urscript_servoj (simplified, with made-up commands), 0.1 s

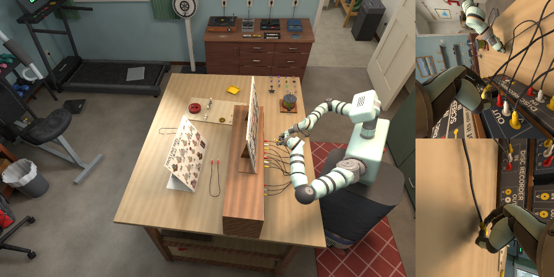R joints 60 48 -60 121 44 -85 42, 537 -85 14, 47 -33 -82, 57 82 0, 2, tips 15 28 89, 17 48 91, 6 37 54. L joints 81 86 -53 133 85 -51 -8, 516 165 216, 70 5 -71, -7 100 -1, 3, tips 15 -28 91, 16 -48 92, 6 -38 53. Torso joints 171. Base. Camera 295 1190 1413, 39 -53 -76, -85 -53 -6
right: servoj([1.0543, 0.8340, -1.0398, 2.1038, 0.7736, -1.4812, 0.7341])
right: rq_move(250)
right: set_thumb([0.015, 0.028, 0.089])
right: set_index([0.017, 0.048, 0.091])
right: set_middle([0.006, 0.037, 0.054])
left: servoj([1.4143, 1.4974, -0.9227, 2.3199, 1.4878, -0.8871, -0.1330])
left: rq_move(247)
left: set_thumb([0.015, -0.028, 0.091])
left: set_index([0.016, -0.048, 0.092])
left: set_middle([0.006, -0.038, 0.053])
set_torso([0.171])
set_base([0.000, 0.000, 0.0000])

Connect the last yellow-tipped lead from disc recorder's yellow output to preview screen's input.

right: servoj([1.0986, 0.8646, -1.0036, 2.1465, 0.8666, -1.5248, 0.7295])
right: rq_move(255)
right: set_thumb([0.016, 0.031, 0.088])
right: set_index([0.016, 0.044, 0.090])
left: servoj([1.4133, 1.5161, -0.9117, 2.3665, 1.5219, -0.8685, -0.1735])
left: rq_move(255)
left: set_thumb([0.016, -0.034, 0.088])
left: set_index([0.016, -0.044, 0.090])
